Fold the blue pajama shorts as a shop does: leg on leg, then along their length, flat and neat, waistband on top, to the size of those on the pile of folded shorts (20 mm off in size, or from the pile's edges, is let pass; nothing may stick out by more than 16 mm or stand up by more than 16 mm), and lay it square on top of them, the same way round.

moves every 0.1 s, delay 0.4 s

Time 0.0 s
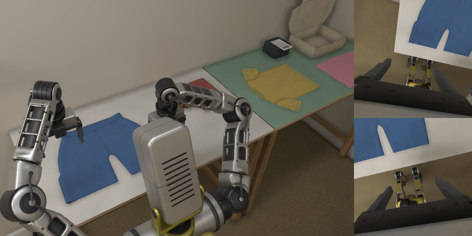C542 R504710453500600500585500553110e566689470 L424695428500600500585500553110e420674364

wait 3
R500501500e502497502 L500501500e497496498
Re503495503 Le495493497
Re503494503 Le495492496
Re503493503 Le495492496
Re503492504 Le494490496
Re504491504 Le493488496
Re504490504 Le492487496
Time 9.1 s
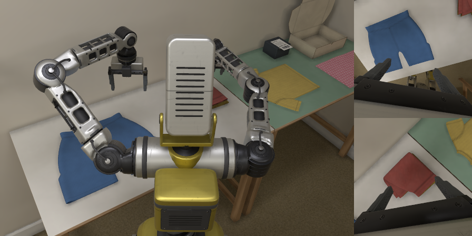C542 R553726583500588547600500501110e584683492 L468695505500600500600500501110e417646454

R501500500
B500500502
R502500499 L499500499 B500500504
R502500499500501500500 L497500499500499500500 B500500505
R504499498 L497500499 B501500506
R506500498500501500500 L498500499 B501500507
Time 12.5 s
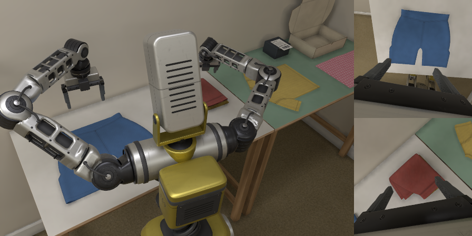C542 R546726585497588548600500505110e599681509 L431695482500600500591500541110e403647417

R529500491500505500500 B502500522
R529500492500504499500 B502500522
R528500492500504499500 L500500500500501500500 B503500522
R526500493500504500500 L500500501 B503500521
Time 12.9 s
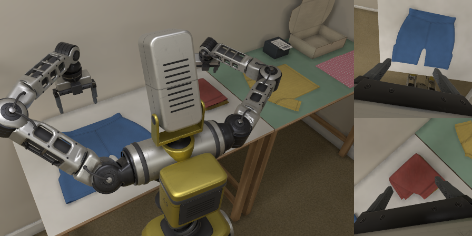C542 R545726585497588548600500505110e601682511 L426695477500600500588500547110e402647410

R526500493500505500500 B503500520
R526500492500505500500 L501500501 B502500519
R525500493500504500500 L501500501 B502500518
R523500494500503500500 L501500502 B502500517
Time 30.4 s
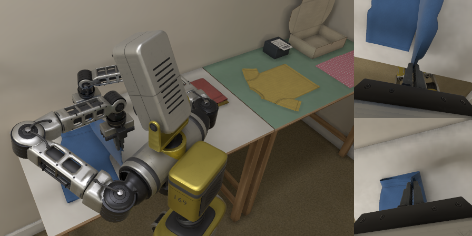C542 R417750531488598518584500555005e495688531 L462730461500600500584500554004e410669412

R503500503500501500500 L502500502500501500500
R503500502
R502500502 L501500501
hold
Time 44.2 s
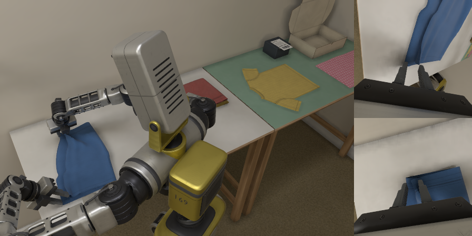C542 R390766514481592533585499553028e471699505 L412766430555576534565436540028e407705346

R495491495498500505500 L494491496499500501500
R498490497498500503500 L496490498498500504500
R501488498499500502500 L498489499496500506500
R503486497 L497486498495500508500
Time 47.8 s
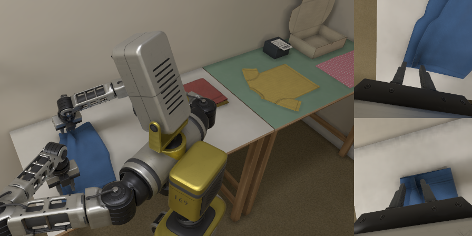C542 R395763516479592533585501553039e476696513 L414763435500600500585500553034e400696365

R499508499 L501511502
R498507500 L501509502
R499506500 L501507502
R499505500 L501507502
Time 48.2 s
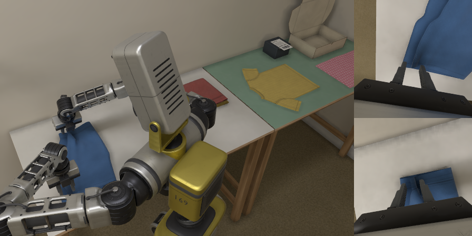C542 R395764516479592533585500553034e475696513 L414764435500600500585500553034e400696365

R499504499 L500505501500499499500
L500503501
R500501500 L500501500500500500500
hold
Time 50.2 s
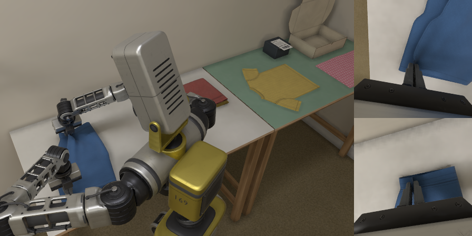C542 R395767516479592533585500553007e474698511 L414769436500600500585500553003e399699367

hold
L500500500500500500506
hold
hold
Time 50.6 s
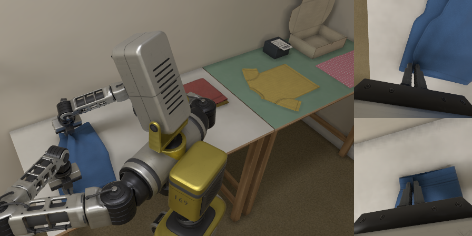C542 R395767516479592533585500553007e474698511 L414769436500600500585500553007e399699367

L500500500500500500497
hold
hold
L500500500500500500506
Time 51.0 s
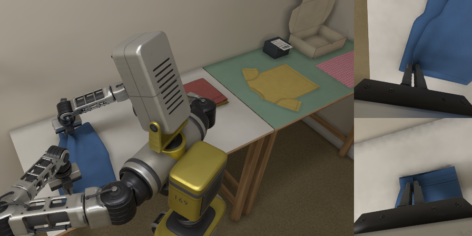C542 R395767516479592533585500553007e474698511 L414769436500600500585500553007e399699367

hold
hold
L500500500500500500497
hold
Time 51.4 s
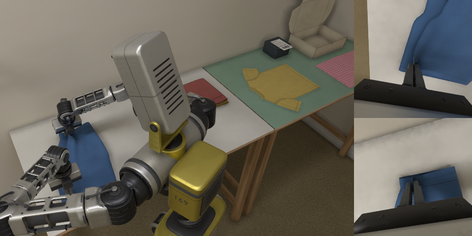C542 R395767516479592533585500553007e474698511 L414769436500600500585500553003e399699367

hold
L500500500500500500506
hold
L500500500500500500497
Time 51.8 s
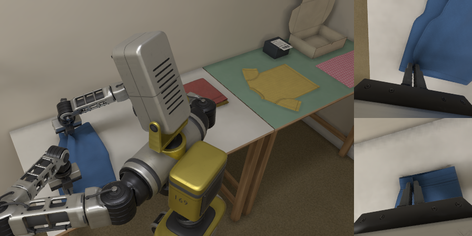C542 R395767516479592533585500553007e474698511 L414769436500600500585500553003e399699367

hold
L500500500500500500506
hold
hold
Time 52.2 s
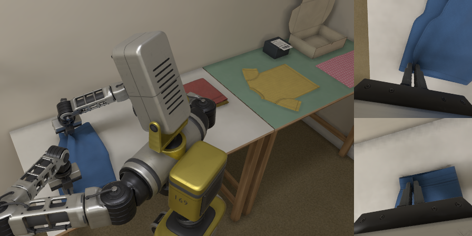C542 R395767516479592533585500553007e474698511 L414769436500600500585500553005e399699367

L500500500500500500497
hold
hold
L500500500500500500506
hold
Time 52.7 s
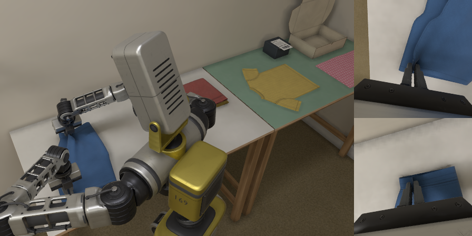C542 R395767516479592533585500553007e474698511 L414769436500600500585500553007e399699367

L500500500500500500497
hold
L500500500500500500506
hold
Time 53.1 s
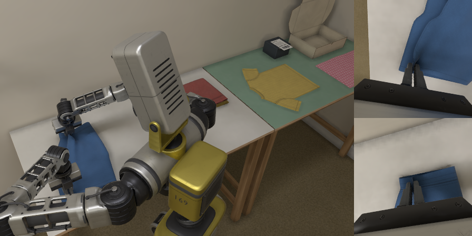C542 R395767516479592533585500553007e474698511 L414769436500600500585500553006e399699367

hold
L500500500500500500497
hold
L500500500500500500506
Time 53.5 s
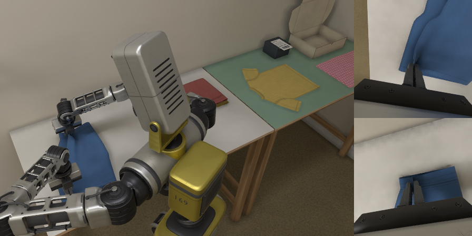C542 R395767516479592533585500553007e474698511 L414769436500600500585500553008e399699367

hold
R500500500500500500495 L500500500500500500495
hold
hold
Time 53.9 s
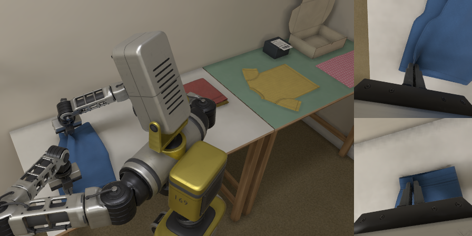C542 R395767516479592533585500553007e474698511 L414769436500600500585500553003e399699367

hold
hold
hold
hold
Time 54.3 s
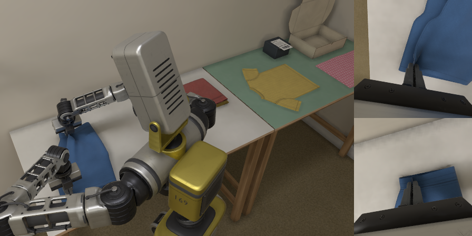C542 R395767516479592533585500553003e474698511 L414769436500600500585500553002e399699367

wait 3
R499499500501500500509 L500498500502500496500
R499497500501500499490 L500496499504500493500
R499495500501500499500 L499496498506500491500
R499495499501500500500 L499496499507500490500
R499497499502500500500 L499496499507500489500
R498498499 L499497498507500489500
R497498500501500499500 L498497498507500488500
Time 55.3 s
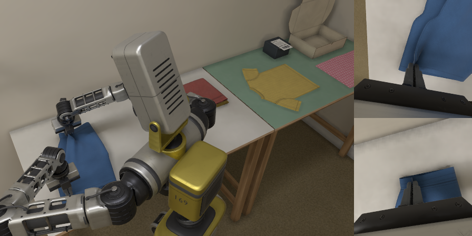C542 R394767516480592534585499553003e474698511 L415768436507600504585492553002e400699365

R498498500502500499500 L498498498507500488500
R498499499502500499500 L498499497508500487500
R497500499502500499500 L498500496508500487500
R496502499503500499500 L498501496508500487500
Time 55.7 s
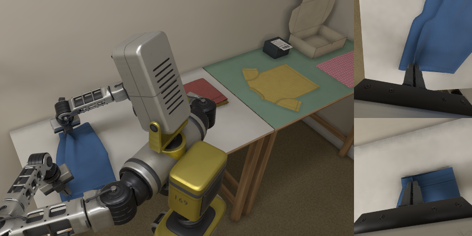C542 R394765516480591536585498553003e473697510 L414766436521597513582475551002e402700357

R496503499503500499500 L498502496508500487500
R496502498503500498500 L498502496507500488500
R496502498 L499503497506500490500
R497502499501500499500 L499503498504500493500
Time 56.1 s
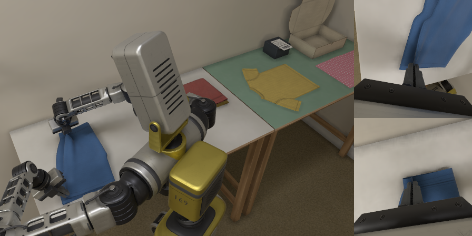C542 R392765515481590538585495553003e472697507 L413766434541587526574451546002e404703351

R498502499 L499503498503500495500
R498503499501500500500 L499503498502500496500
R498503499 L499503498502500496500e500500501
R498502499501500499500 L499502499502500497500
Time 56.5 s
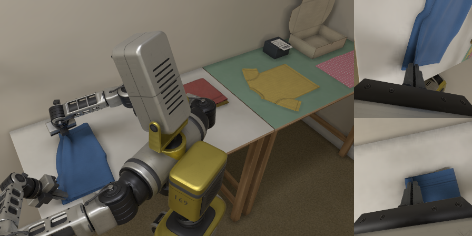C542 R391766515483589542585492552003e469699502 L413767433555576534565435540002e406706348

R499502500 L499502499501500497500
L500502499
hold
hold
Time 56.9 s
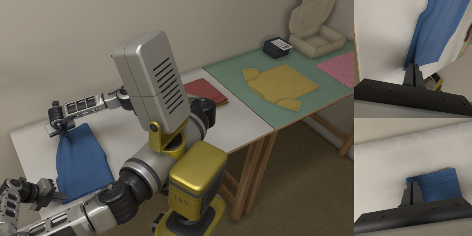C542 R390767514483589543585491552003e468700500 L412768432560571537560430538002e406707348

R498499500500500502515 L501499501501500500515
R498499499499499503510 L502498502501500500510
R498499499498500504500 L503498501
R498499499498500504505 L502498501500500500505
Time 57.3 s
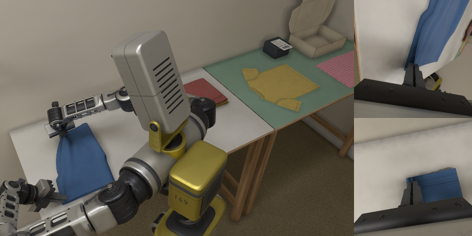C542 R390768514484589543585490552003e468700499 L412769432561570538559428537002e406708348

R498499498498500504500 L501498501
R498499499498500504500
L500499500
R499500499 L499498499
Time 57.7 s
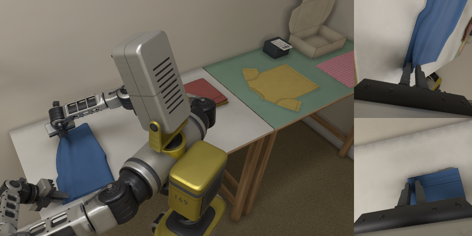C542 R389767514480589541585495553013e469700501 L413768432561569538559428537012e406707348

R498500499499500501500 L498498499
R497499498 L497497498
R497497498498500501500 L495496497
R496496497498500502500 L494495496
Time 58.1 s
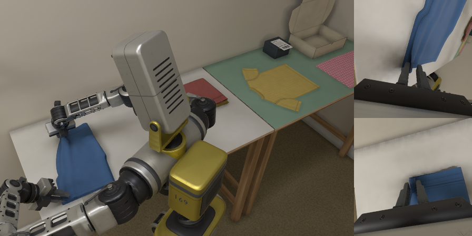C542 R388767513476589539585500553018e470699504 L413767432561569538559428537018e406707348

R496495497499500502500 L493495496
R496494497499499502500 L492494496
R496492497 L492493495
R497492498499500502500 L492492495
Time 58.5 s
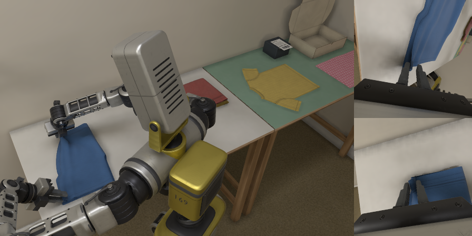C542 R387766512474589537585502553018e470699503 L411766431561569538559428537018e407707347

R498492497 L492492496
R499492498498500501500 L493492496500501501500
R500492498 L493491496499501503500
R502492499499500500500 L493490496497500505500
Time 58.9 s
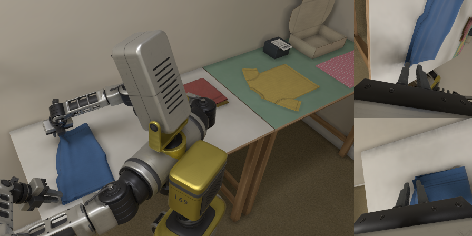C542 R385763511472589536584505553018e470698504 L408763429561569538559428537018e407706346

R504491499 L493488495496500505500
R505490500499500499500 L494487495497500505500
R506489500 L494485496497500506500
R507488499499500499500 L494484496496500506500
